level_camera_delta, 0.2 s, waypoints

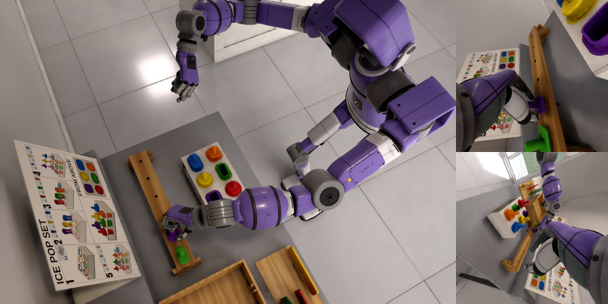R -130 991 694, -54 79 -29, 46 0 -89, 15, tips 15 26 124, 15 68 126, 6 44 74, -10 40 66. L -128 1131 284, -36 83 -43, 77 0 -63, 17, tips 15 -24 124, 15 -69 125, 7 -43 74, -10 -40 66. Base. Camera 1234, 3 90 44, 100 -3 0

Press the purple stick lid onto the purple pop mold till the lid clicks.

R500500500500500500501t501500500i500500500m500500500r500500500 L500500500500500500494t500496500i500504500m499500500r500500500
